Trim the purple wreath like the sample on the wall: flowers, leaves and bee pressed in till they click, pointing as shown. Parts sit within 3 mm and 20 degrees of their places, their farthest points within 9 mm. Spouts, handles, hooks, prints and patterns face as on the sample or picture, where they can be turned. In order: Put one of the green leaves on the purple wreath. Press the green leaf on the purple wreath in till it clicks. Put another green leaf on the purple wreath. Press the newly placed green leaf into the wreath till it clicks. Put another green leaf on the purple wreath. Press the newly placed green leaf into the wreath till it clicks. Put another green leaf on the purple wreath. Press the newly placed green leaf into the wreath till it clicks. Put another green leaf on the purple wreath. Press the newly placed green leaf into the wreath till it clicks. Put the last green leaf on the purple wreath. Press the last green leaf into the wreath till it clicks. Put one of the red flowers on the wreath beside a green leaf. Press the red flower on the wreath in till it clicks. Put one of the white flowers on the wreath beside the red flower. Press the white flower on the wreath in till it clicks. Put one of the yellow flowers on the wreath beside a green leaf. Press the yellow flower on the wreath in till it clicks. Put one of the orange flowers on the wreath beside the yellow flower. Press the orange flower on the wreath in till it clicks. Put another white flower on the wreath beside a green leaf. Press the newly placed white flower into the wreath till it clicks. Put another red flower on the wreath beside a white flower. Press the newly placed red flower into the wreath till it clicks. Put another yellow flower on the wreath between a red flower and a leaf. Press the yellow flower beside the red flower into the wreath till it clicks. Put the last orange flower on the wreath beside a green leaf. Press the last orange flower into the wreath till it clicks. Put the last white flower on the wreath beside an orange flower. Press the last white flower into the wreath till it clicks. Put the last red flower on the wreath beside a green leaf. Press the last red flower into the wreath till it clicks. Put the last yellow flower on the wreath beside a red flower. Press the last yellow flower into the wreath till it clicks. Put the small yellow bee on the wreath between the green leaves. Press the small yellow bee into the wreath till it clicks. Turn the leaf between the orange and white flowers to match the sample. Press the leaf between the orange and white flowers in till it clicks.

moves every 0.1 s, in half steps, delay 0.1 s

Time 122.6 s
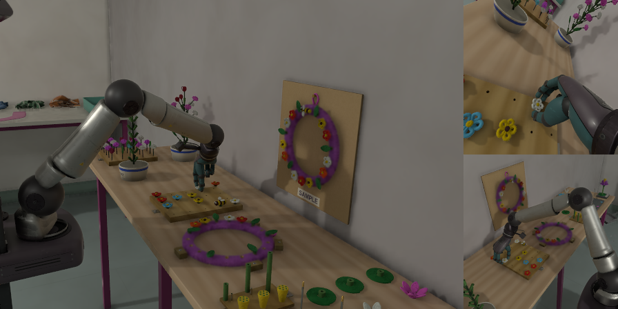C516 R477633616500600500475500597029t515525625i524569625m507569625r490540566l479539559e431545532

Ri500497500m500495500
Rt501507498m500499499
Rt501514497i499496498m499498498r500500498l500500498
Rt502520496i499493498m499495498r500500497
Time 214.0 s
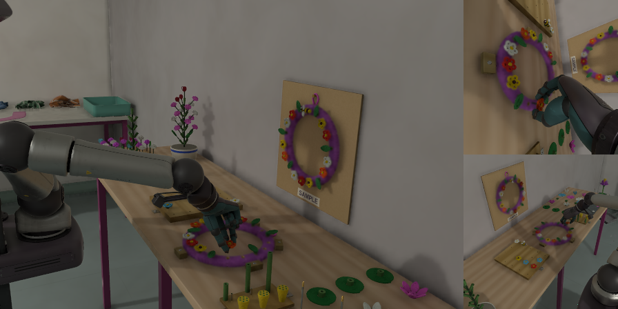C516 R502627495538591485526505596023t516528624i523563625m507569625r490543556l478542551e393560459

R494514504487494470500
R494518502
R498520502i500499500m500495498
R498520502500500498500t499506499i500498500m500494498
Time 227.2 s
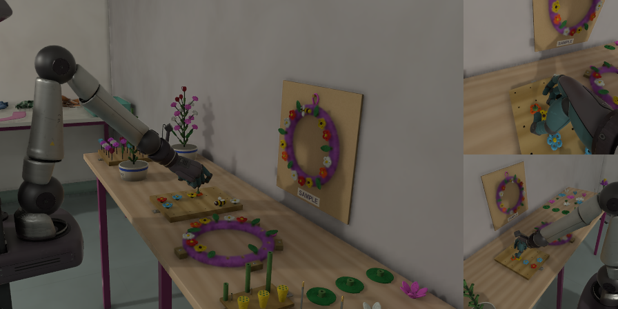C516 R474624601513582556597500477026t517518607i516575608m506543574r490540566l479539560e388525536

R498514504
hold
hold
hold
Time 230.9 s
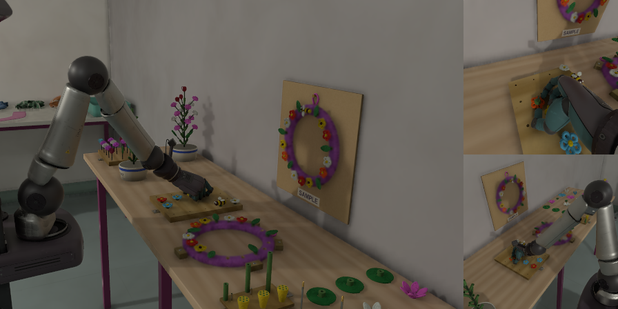C516 R476638605514582555597500477015t517526607i518566608m506545564r490543557l478541552e409531532

R506478514t499503499i500494498
R506470512t500502500i500497500m500500501
R508460510m500499502r500499501l501500501
R508456510t501502500i500499501r500499502
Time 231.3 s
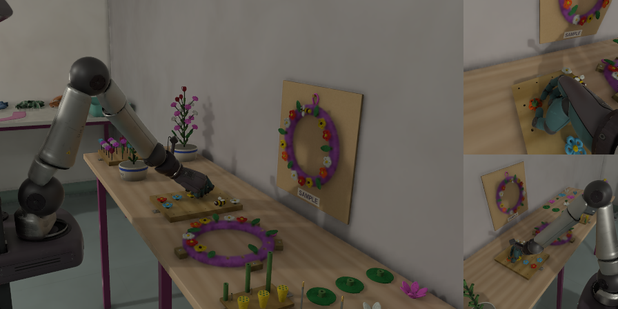C516 R477635607513582555597500477009t517528606i518561606m506545564r490543557l478541552e410531532

R506464508t501504500i500496501m500499509r500498509l501498507
Rt500505500
Ri500496500r500499506
Rt500504500i501495500
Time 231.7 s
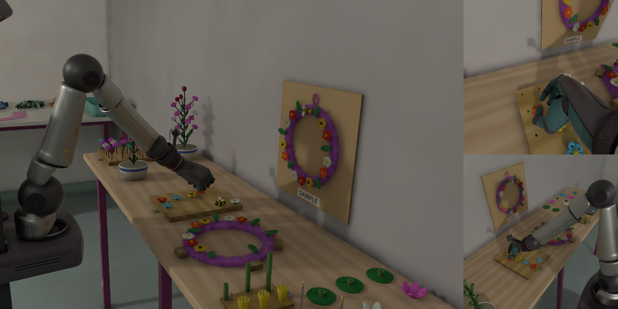C516 R478630609514582555597500477003t518532606i518558608m506543572r490540565l479539558e406530532

Rt500503500
Rt500501500i500495500
Ri500499499
R498498498500494500500t500497500i499503500
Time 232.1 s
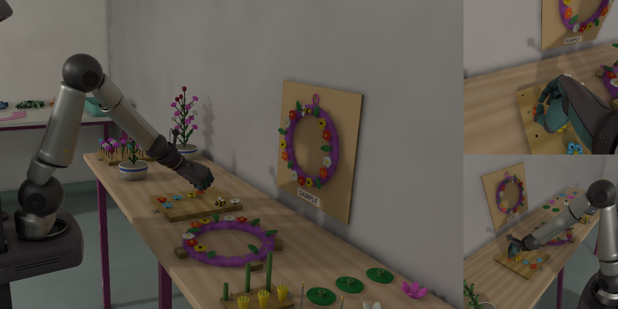C516 R479630609514582556597500477000t517536606i519552608m506543574r490540566l479539559e406530532

R498498496498484500500t500491501i499512501
R498496494496476500500t499486501i497520501
R498496494496470500500t499488501i498518500
R498494496496468500500t499491501i498512499
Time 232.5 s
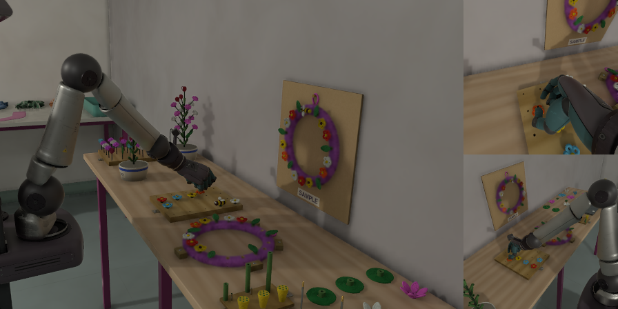C516 R478630609509583555599499485015t517525607i517567609m506544574r490540566l479539559e405529531

R498494494496468500500t500495499
R496494496496468500500
R496496496496468500500t500499499e488496512
R498496496496468500500e477494534
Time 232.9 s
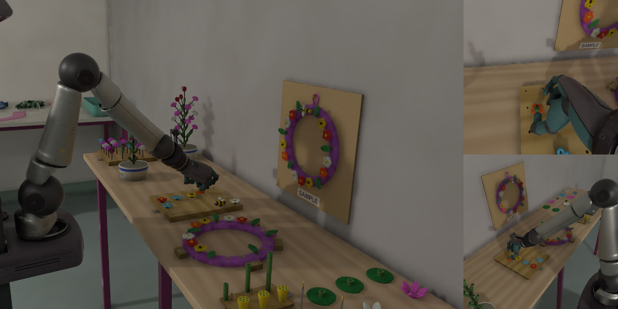C516 R478629608499584554600500502026t517518606i516575608m506544574r490540566l479539559e404529530

R498494496498468500500e473494543
R496494496498468500500
R496494494496468500500
R498494494496474500500
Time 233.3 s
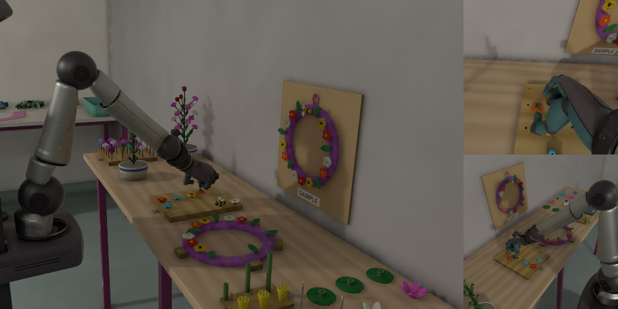C516 R477629608490585552598500519026t516518607i516575608m506544574r490540566l479539559e401528535

hold
hold
hold
hold
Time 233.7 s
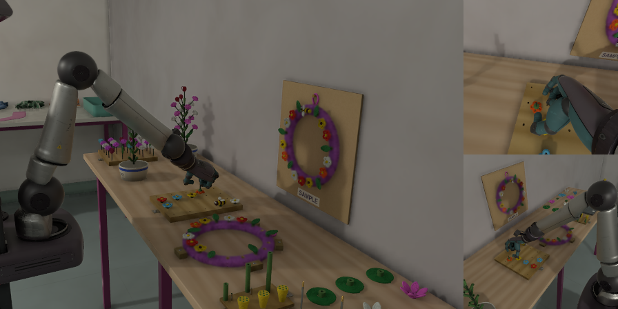C516 R477628607485586549596500528026t516518607i516575608m506544574r490540566l479539559e401528536

R500500500
R500510504502508500500
R500520510502514498500
R500528514502522498500e522508498
R496534512500520500500
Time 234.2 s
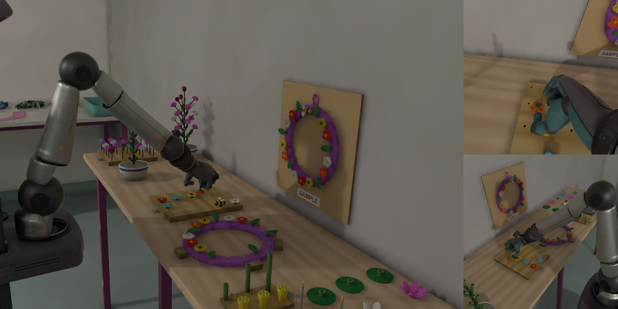C516 R477630609488585550597499524026t516518607i516575608m506544574r490540566l479539559e402529536

R494536508498514502500
R494534506498508502500
R498530506
R500524506
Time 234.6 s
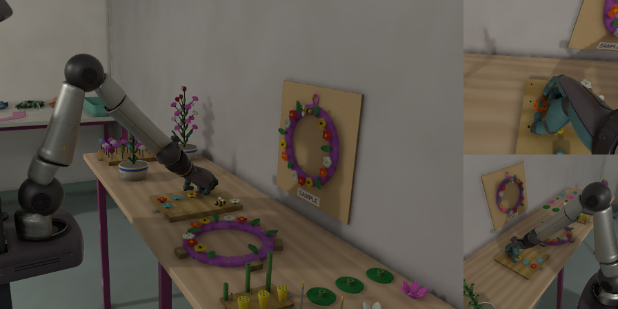C516 R477636610491586551599500517026t516518607i516575608m506544574r490540566l479539559e405530539

hold
hold
hold
Rt500505500i500495500
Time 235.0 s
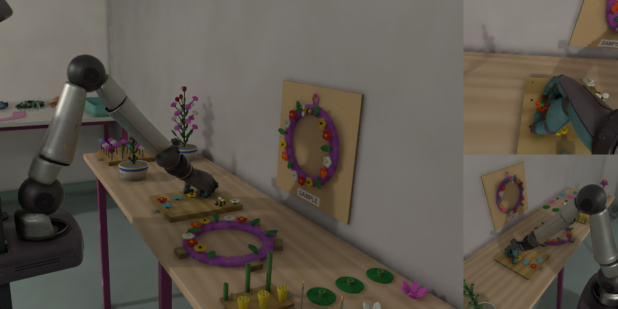C516 R477638611492586551599500516026t516518606i516575607m506544574r490540566l479539559e404531544

hold
hold
R498500498t500502500i501495500
Ri501495500
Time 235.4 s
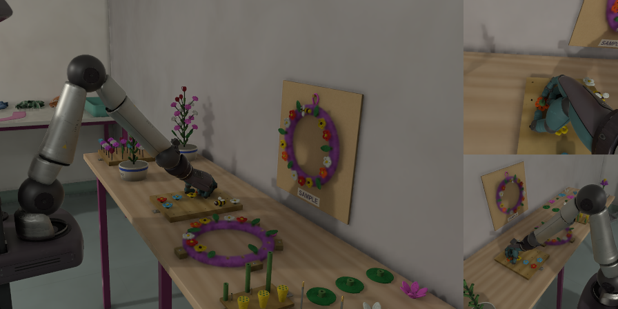C516 R477638611492586551599500516019t517523606i517570607m506544574r490540566l479539559e404531544

Rt500499500
Rt499498500i499500500
Rt499501500i500499500m500500499r500500499
Rt499504499i500497499m500500497r500500497l500500498
Rl501500497
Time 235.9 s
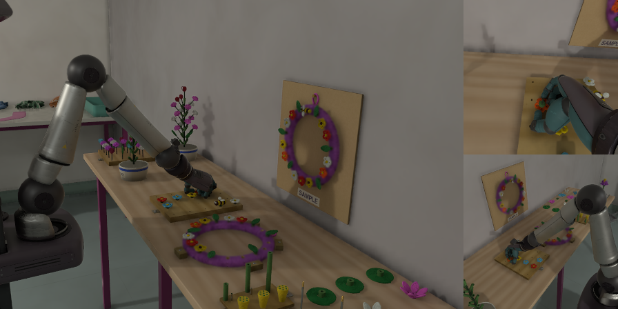C516 R477638611491586551599500516018t517522606i517567607m506544574r490540566l479539559e404531544

Rt500504500i501496499m500500497r500500497
Ri501495499m500500497r500500497l501501497
Rm500500497r500500497
Rm500500497r500500497l500500498
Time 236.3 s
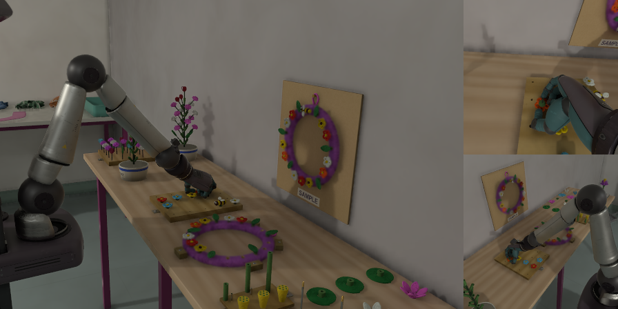C516 R477638611492586551599500516015t517525606i518566608m506544570r490540562l480539556e404531544

Rm500500497r500500497l500500498
hold
Rt499502499m500500497r500501498l500501499
R500502500
hold
R500504500m500501500r499501499l500501499
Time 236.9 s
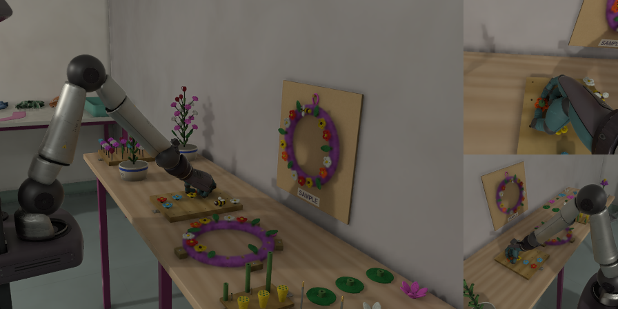C516 R477638611492586551599500516015t518525607i518566608m506544565r490541558l479540553e404531544

hold
R500502498
R500496498
R500490498
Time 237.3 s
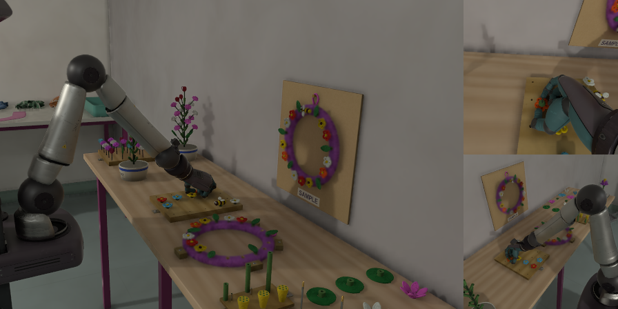C516 R477638611492586551599500516015t518525607i518566608m506545565r490542557l478541552e404531545

R500482500
R500476500i500496498r500501500
R498474498t500500499i500497499m500500501r500501501l500500501
R500474498m500499502r500500502e509496458
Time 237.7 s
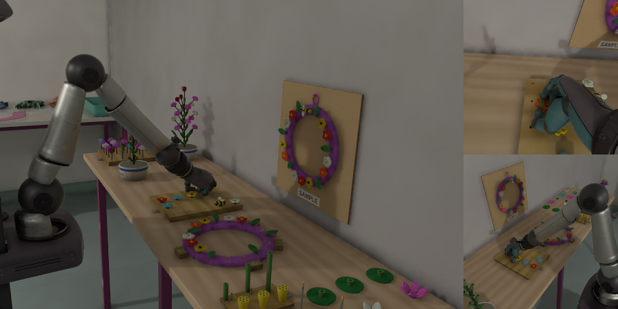C516 R477636611491586551599500516015t517525607i517567608m506545565r490542557l478541552e404530542

Rl500499502e509498466
Rm500500502
hold
hold
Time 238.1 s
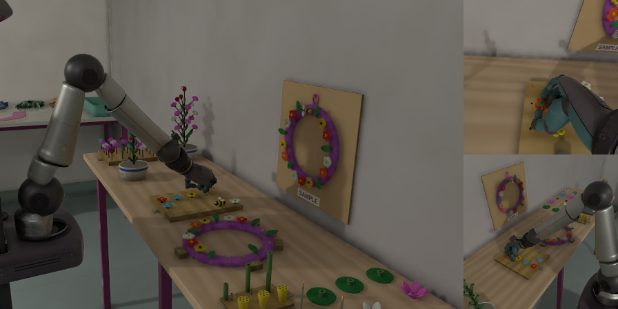C516 R477633611492586551599500516016t517524606i517566608m506544567r490542559l478540554e405530536

hold
R498498498
R500498500496500498500e508502490
R500496500488500496500e525506466
R502494500478500496500e533510457
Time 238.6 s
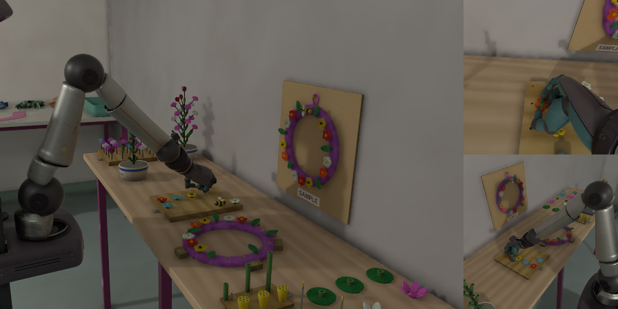C516 R477633611492586550599500516016t517524606i517566608m506544568r490542559l478540554e406530536

R502492502468498493500
R500490502460498493500
R500490506456498493500
R500490506454498491500
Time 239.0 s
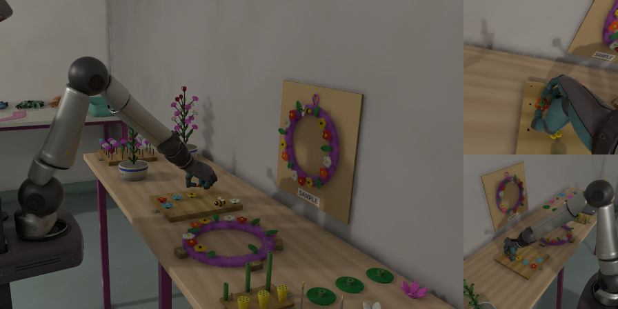C516 R478633611495594535599499517016t517524606i517566608m506544568r490542559l478540554e410531531

R500490506454498491500e522510520
R502490506454498491500e521512526
R502488504452498491500
R502490506452498491500
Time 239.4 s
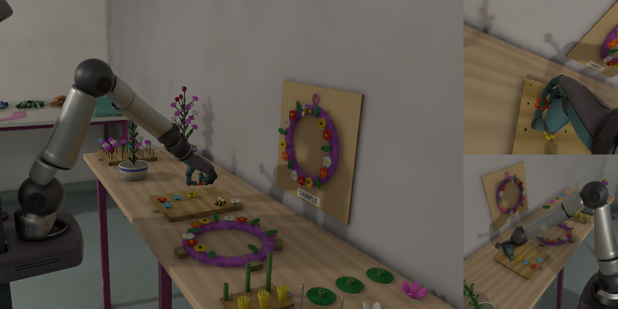C516 R478632611499599514598499518016t517524606i517566608m506544568r490542559l478540554e413532533

R502490506452498491500
R504492506452498489500
R504492504452498489500
R502494504452498489500
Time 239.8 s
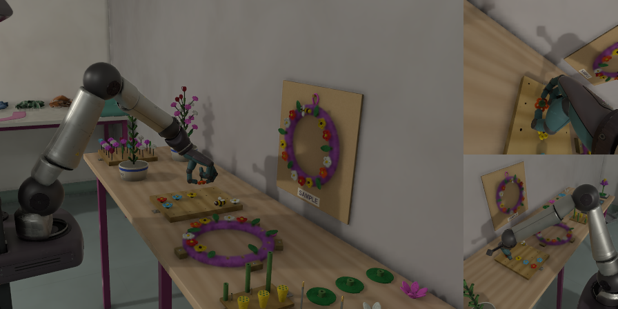C516 R479630611503599488598499519016t517524606i517566608m506544568r490542559l478540554e416535540

R502494506454498489500
R502494506454500491500
R504494506454498491500
R502496504452498491500e521536562
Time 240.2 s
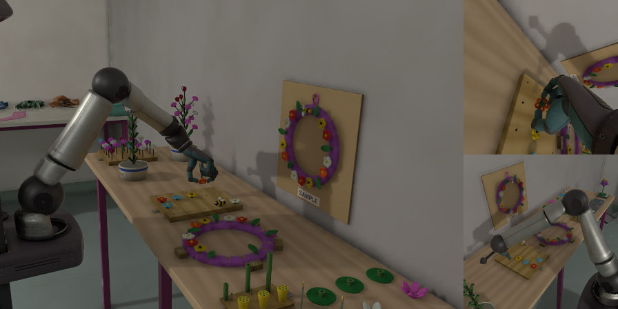C516 R480629611510591460598499521016t517524606i517566608m506544568r490542559l478540554e419539549

R502496504452498489500
R502496502452498489500
R504496502452498489500
R504496502452498489500
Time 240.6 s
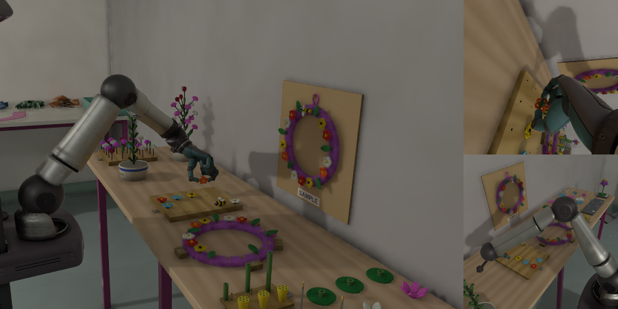C516 R480628611515577438598499522016t517524606i517566608m506544568r490542559l478540554e421544559

R504498502452498491500
R502498502454498491500
R502510502462500491500
R502532500474500493500
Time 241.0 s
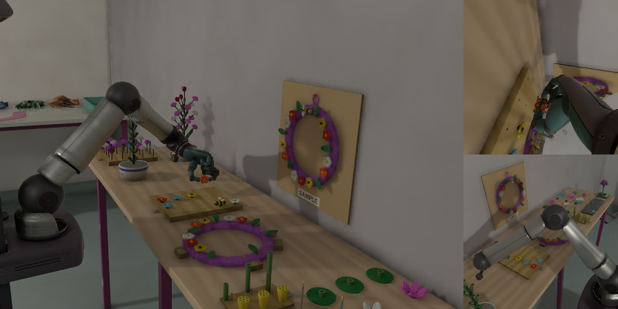C516 R481627611519559421597500523016t517524606i517566608m506544568r490542559l478540554e422550568

R500546500e515536528
R500546498
R500534498
R500522498
